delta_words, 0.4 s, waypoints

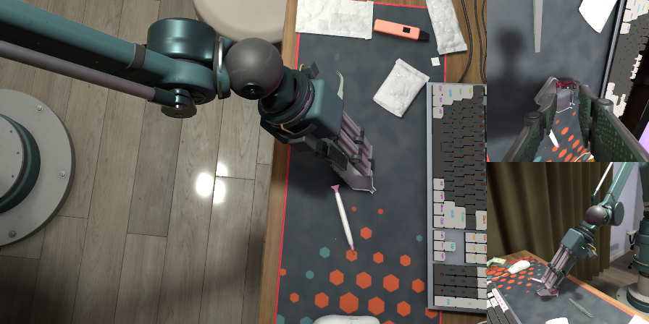R 196 856 176, 60 75 -27, 78 -63 -2, 36. Camera 914, 0 98 19, 100 0 0

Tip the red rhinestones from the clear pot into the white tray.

R left 1 down 1 near 5 tipaway 14 cw 4 tipright 4 close 1
